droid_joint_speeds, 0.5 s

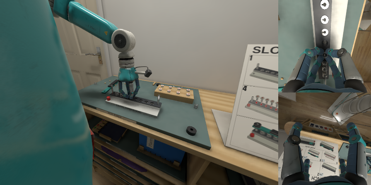R joints 127 60 -104 112 -54 76 155, 383 -168 318, 0 0 -100, 0 100 0, 126, tips 0 -73 123, 72 0 123, 0 72 123, -72 0 123. L joints 47 96 -71 131 -100 61 -56, 304 396 61, 3 -5 -100, -26 -96 4, 10, tips 0 13 123, 12 0 123, 0 -11 122, -12 0 122. Torso joints 486. Base. Head 55 28. Camera 128 75 268, 51 72 -47, 82 -57 0

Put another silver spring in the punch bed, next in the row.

[0.00, 0.00, 0.00, 0.00, 0.00, 0.00, 0.00, 0.00, 0.000, 0.000, 0.000, 0.000, 0.000, 0.000, 0.000, 0.000, 0.000, 0.000, 0.000, 0.000, 0.04, -0.06, 0.01, -0.01, -0.02, 0.13, 0.05, 1.00, 0.000, 0.000, 0.000, 0.000, 0.000, 0.000, 0.000, 0.000, 0.000, 0.000, 0.000, 0.002, 0.000, 0.000, 0.000, 0.000, 0.00, 0.00]
